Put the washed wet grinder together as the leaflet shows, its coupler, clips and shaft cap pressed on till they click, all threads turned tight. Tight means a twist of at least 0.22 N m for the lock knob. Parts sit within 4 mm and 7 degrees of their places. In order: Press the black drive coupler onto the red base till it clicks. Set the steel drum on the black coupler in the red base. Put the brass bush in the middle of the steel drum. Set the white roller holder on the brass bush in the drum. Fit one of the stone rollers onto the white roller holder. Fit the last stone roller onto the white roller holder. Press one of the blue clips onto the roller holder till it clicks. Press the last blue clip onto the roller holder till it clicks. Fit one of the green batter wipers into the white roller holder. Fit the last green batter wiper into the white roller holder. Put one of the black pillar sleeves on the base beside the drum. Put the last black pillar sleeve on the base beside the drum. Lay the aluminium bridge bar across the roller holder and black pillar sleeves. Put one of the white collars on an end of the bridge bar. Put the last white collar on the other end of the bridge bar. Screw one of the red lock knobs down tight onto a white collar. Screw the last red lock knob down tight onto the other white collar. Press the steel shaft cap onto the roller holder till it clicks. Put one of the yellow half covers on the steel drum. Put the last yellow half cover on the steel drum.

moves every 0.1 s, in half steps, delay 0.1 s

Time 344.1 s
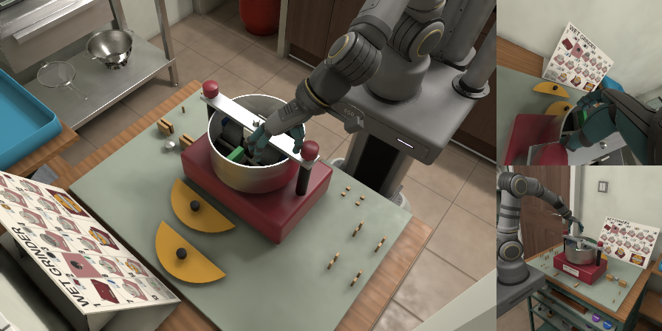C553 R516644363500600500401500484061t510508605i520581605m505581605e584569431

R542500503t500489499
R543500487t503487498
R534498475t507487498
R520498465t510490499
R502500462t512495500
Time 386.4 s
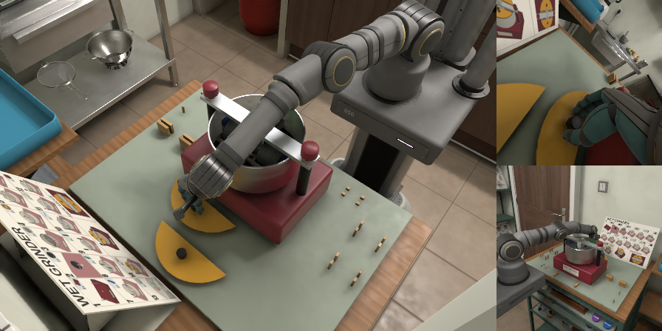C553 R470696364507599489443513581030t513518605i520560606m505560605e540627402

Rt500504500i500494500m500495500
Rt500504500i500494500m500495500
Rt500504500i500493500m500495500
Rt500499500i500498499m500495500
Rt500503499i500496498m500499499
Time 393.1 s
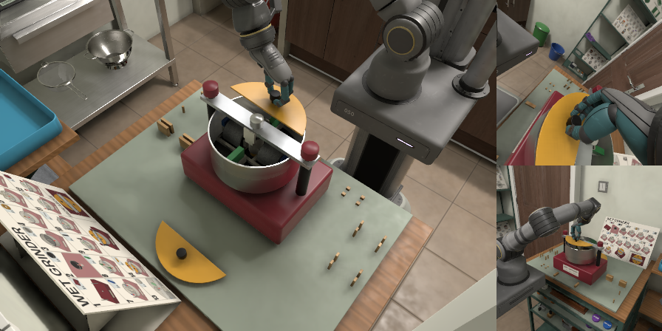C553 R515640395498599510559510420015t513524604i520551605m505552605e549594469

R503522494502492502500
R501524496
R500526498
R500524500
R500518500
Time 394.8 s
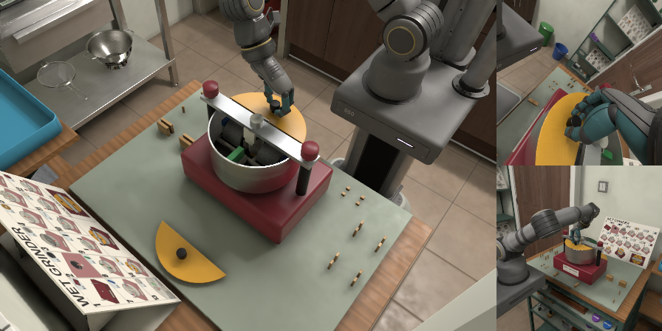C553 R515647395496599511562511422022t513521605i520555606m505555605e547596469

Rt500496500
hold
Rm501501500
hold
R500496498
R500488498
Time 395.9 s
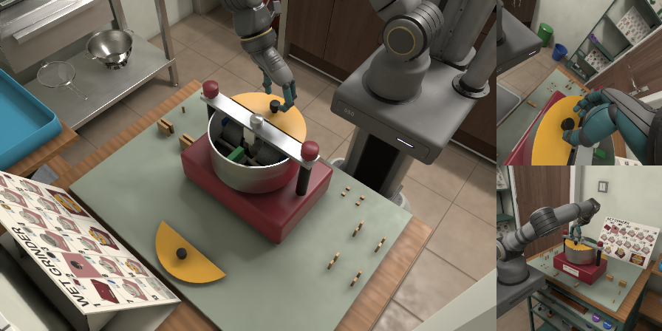C553 R515641395496599511562511422035t513516605i520563606m506563605e548594468

R500476498
hold
hold
hold
hold
B500496500
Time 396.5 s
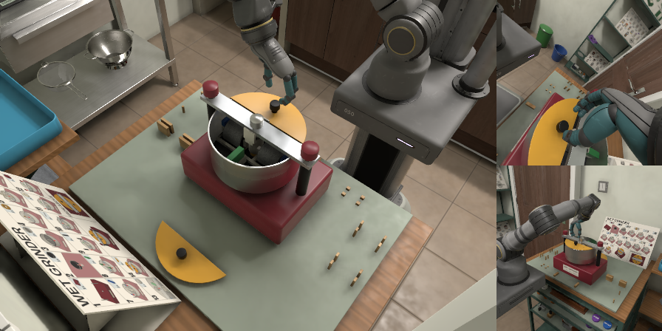C553 R515637395496599511562511422035t513516605i520563606m506563605e549593467

B501484500
B502470499
R491502505 B502463499
B501468500
B501482500
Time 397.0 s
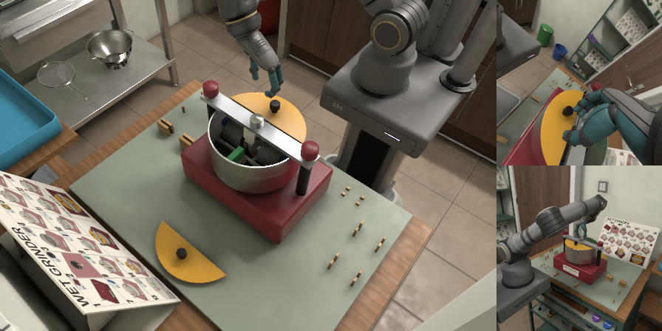C553 R507637401496599511562511422035t513516605i520563606m506563605e540593474

hold
hold
hold
hold
hold
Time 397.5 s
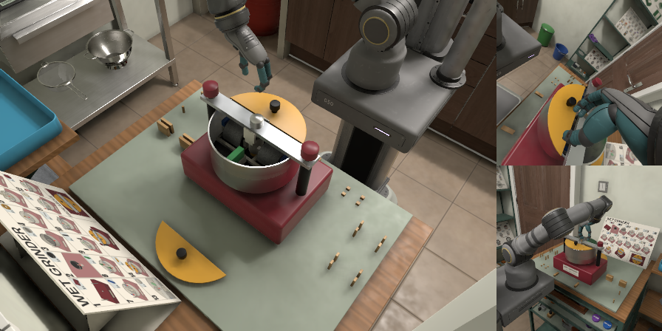C553 R503637404496599511562511422035t513516605i520563606m506563605e537593476

hold
R492494489500504500500
R480490476500508500500
R461496453500514500500
R442506434498522500500
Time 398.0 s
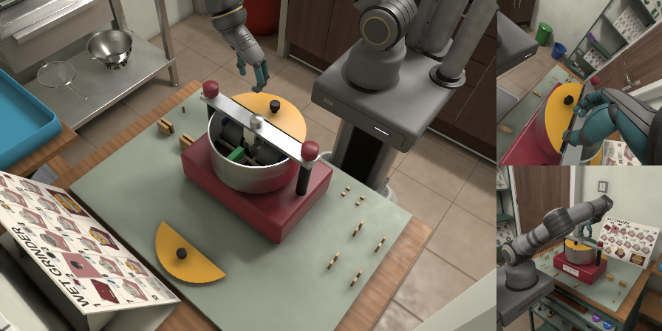C553 R501636402497599511560511421035t513516605i520563606m506563605e536593475

R427518413498534500500
R418526404498546500500
R421532400496558501500
R427536403496564501500
R438536411495568503500
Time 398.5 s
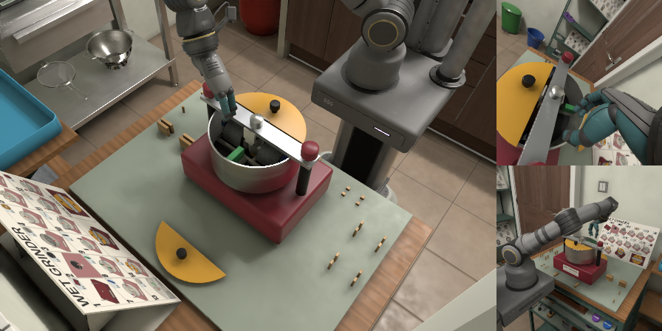C553 R487640385501599510536509407035t513516605i520563606m506563605e528596461

R448538419495570503500
R458540424495572503500e499496467
R465542429493572503500
R469544432493570505500
R474546433495570505500
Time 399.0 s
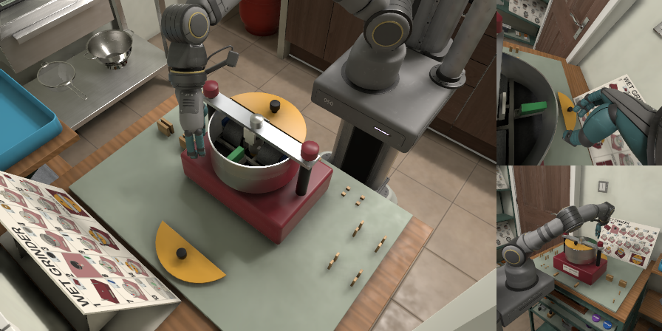C553 R477649367504600506484507402035t513516605i520563606m506563605e527596450

R476548433495570505500
R478552434495572505500
R478554434495572505500
R479558432497570506500
R479566428497570506500
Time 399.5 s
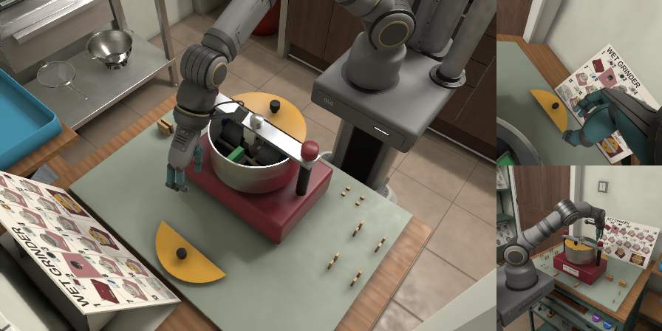C553 R473659355504600503443505418035t513516605i520563606m506563605e529593440

R478574421497570506500
R479588418497566508500
R479598420499560508500
R483604430499548508500
R488602447499538506500
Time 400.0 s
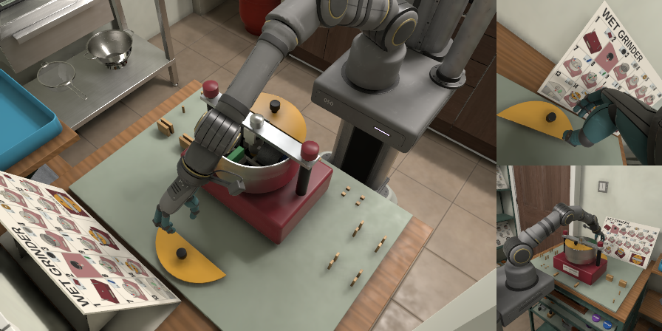C553 R468675340502600501413502452035t513516605i520563606m506563605e533601416

R493586466499526504500
R497566481499518504500
R497540493
hold
R500508500
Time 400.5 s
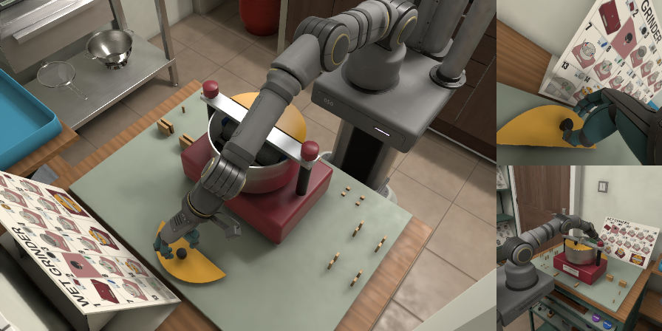C553 R467690334500600500406500466035t513516605i520563606m506563605e535616405

hold
hold
R500500502
R498506502
R493520503
R493530503500500498500
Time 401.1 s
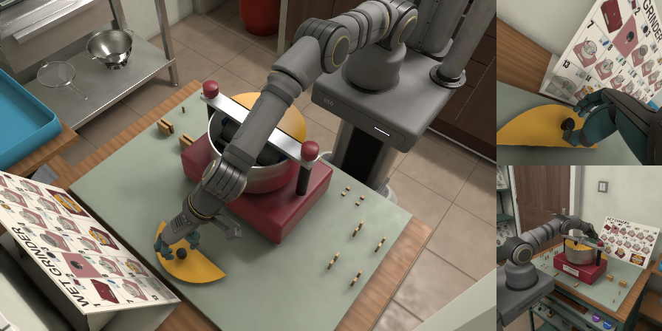C553 R467691334500600500406500466035t513516605i520563606m506563605e535617404

R495532503
R498524502
hold
hold
hold
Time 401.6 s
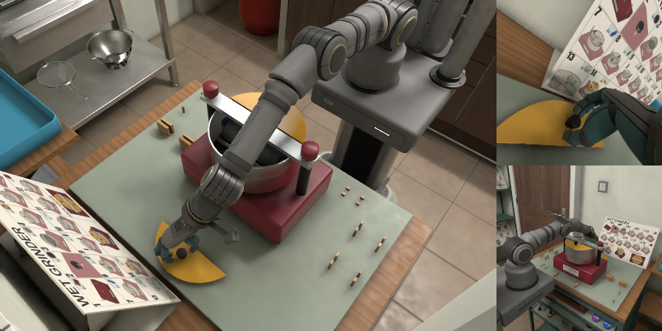C553 R466696334501600500406501466035t513516605i520563606m506563605e535621404

Rt500505500i500494500m500495500
hold
Rt499505500i500494500m500495500
Rt499504500i500494500m500495500
Rt500504500i500494500m500495500
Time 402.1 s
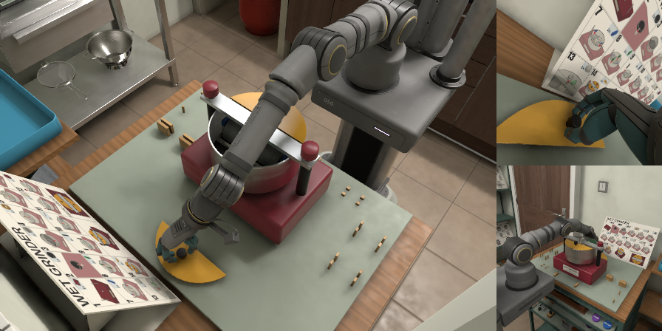C553 R466696334500600500406501466023t513521605i520556606m506557605e535621404

Rt500504500i500494500m500495500
Rt500504500i500493500m500495500
Rt500499500i500498499m500495500
Rt500503499i499496498m500499499
Rt501511497i499494498m499497498
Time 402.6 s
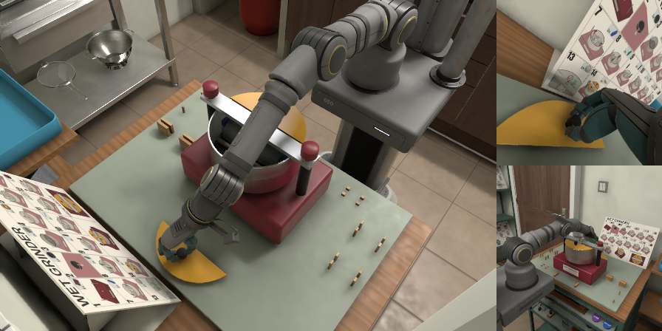C553 R466696334500600500406501466018t512522605i520552606m506552606e535621404

Rt502518495i499492498m499496498
Rt502516495m499495498
R498496500t502515496m500494498
R498490500i498491497
R500482500t502515496e495492507
R500470500
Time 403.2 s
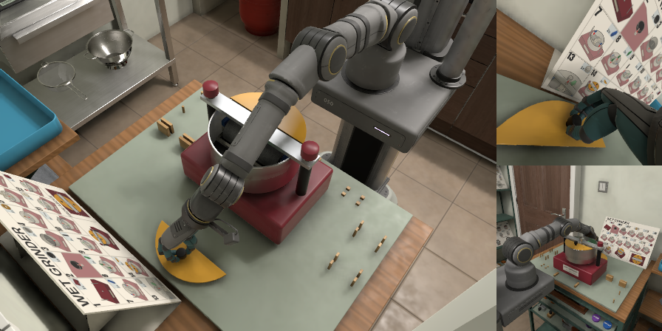C553 R466695334501600500406501466015t512524604i521551606m505552605e534621404

R500464502t502516495
R500462502i497490497m500493497
R500470502
R500480500i498490496
hold
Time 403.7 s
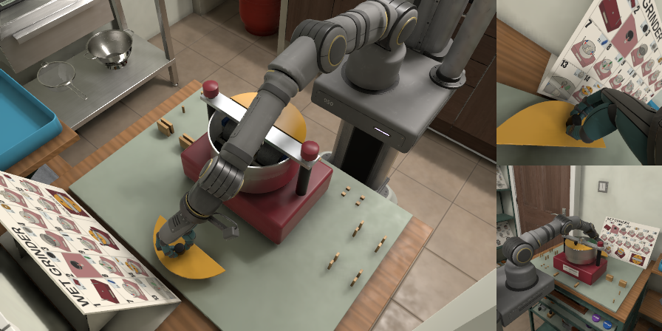C553 R466689334500600500406500466015t512525604i520551606m506552605e534618405

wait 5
R500500502
hold
hold
hold
R501482504
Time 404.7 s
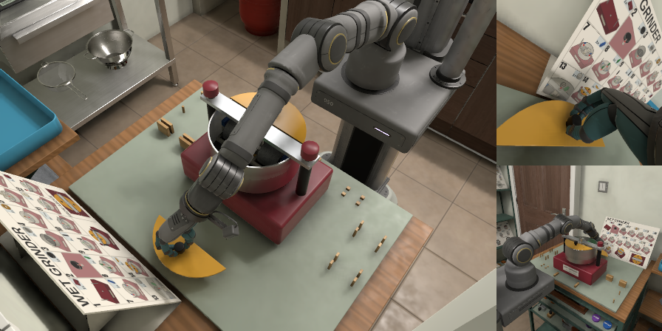C553 R466689334500600500406501466014t512525604i521551605m506552605e534617405

R505462507
R511430518
R520408528
R530388541500502500500
R536376552
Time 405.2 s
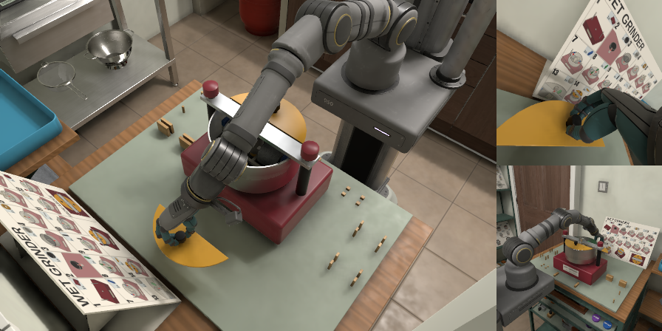C553 R468675338500600500406500466014t512525604i521551605m506552605e536605410

R543372560
R549372563
R554376568500502498500t503517495i497490497
R559382572
R567398584500502498500
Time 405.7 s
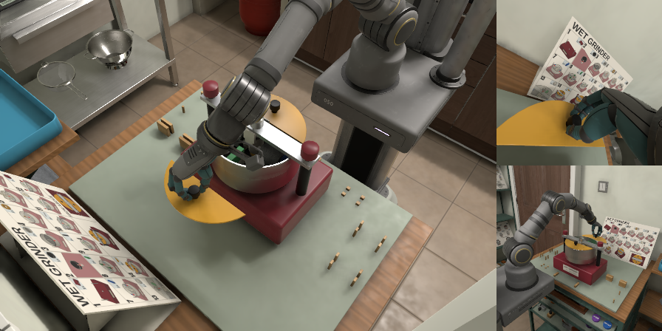C553 R478650350500600499405500467014t513525604i520551606m506552605e547583423

R574418593
R577444598
R574468595
R558490578
R540506555
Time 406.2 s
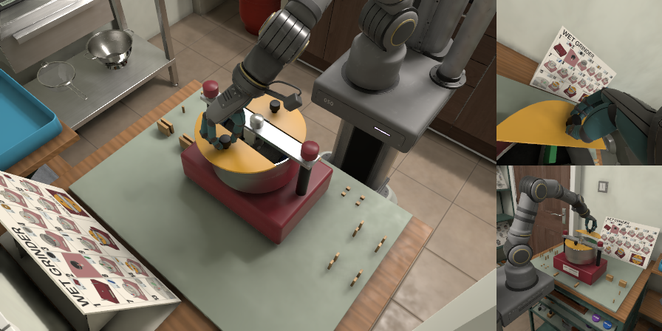C553 R493639368500600499405500468015t513525605i520552606m506552605e565570437

R521510532
hold
hold
hold
hold
R498508502496496501500
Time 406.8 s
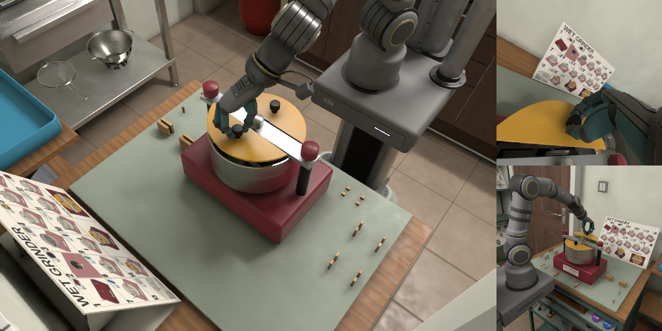C553 R496641372501600500405500468015t513525605i520552606m506552605e569569440

R497516504494492501500
R497524504
R497526504
R498526502
R500524500
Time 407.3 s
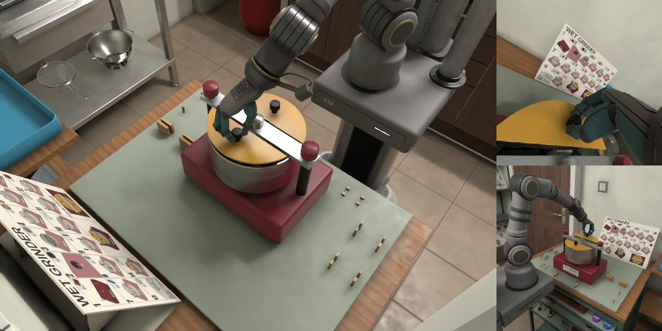C553 R496644373500600497406499465015t513525605i520552606m506552605e569569440

R500518500
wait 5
R498500500
hold
hold
Rt501508498i499495499m500497499
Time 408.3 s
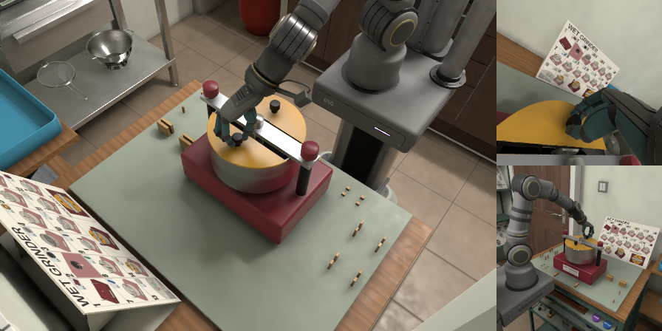C553 R496647373500600497406499465017t513523605i520553607m506552605e568570439

Rt500501500i500500501m500499500
R498500500t500499500i500501500m500501500
Rt500499500i500501500m500502500
Rt500498500i500502499m500503500
Rt500498500i500503500m500503500
Rt500492500i499510499m500508500
R498500500m500508500
Rt500495500
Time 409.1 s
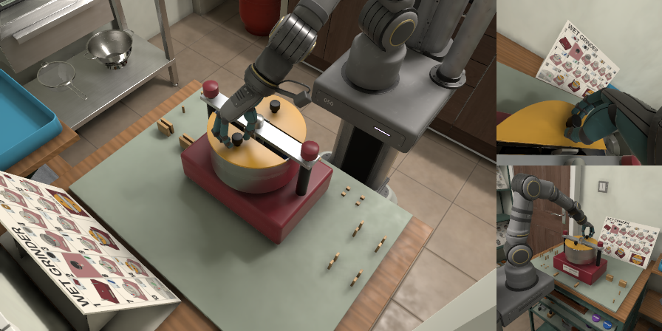C553 R496647373500600497406499465028t513518605i520559606m506558605e568570439

Rt500499500i500502500
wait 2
R498496500
R498488500
R500476500500498500500
R502460502
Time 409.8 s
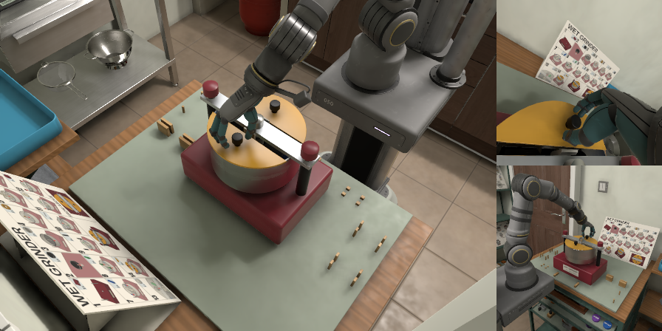C553 R495647373500600497406499465035t513516605i520563606m506563605e568570439

R508448511500494500500
R524442526500488500500
R539438545502476500500t500496500i500504500m500504500
R553434563504462501500t500490500i500510500m500510500
R559430572504450501500t500485500i500515500m500515500
